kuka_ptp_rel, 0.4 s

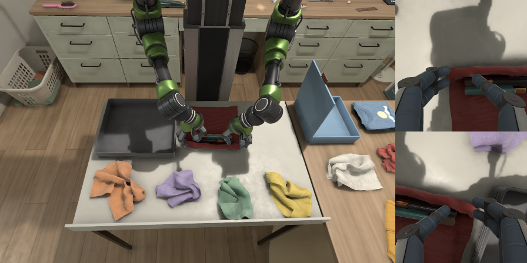R joints -15 -23 104 39 -79 82, 294 -95 68, 8 -1 -100, 26 -97 3, 36, tips 0 -27 145, 12 26 147, -12 26 147. L joints -15 -20 101 40 -79 87, 305 89 64, 3 0 -100, -17 -98 0, 35, tips 0 27 145, 12 -26 147, -12 -26 146. Torso joints 801. Base. Camera 780 -111 868, -55 4 -83, 3 100 3

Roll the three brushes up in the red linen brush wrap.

R: PTP_REL {A1 -0.29, A2 0.23, A3 -0.97, A4 0.98, A5 5.61, A6 8.55}
R: GRIP(35.9)
L: GRIP(35.6)
